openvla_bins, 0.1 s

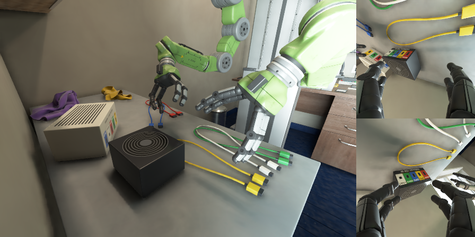R -35 -48 547, 4 92 -40, 82 -26 -51, 70, tips 18 -43 147, 18 43 146, -18 42 146, -18 -42 146. L 98 26 369, -60 68 41, 43 71 -56, 126, tips 18 74 147, 18 -74 147, -18 -74 147, -18 74 147. Base. Camera 325, -2 -91 -41

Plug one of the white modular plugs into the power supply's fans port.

123 129 127 135 141 125 142 128 128 128 128 128 128 128 128 128 128 128 128 128 128 128 128 128 128 255 128 128 128 128 128 128 128 128 128 128 128 128 128 128 128
